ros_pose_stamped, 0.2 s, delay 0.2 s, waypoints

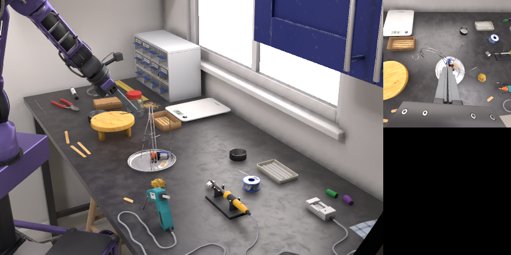R 324 296 187, 50 37 -79, 59 -81 0, 1. Camera 963 -1132 792, -27 88 -40, 96 29 -2
pose: {position: {x: 0.3242, y: 0.2958, z: 0.1866}, orientation: {x: -0.898, y: -0.295, z: -0.310, w: 0.102}}
gripper: {position: 0.0008}

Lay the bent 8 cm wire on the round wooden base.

pose: {position: {x: 0.2896, y: 0.3284, z: 0.1770}, orientation: {x: -0.895, y: -0.302, z: -0.311, w: 0.105}}
gripper: {position: 0.0000}
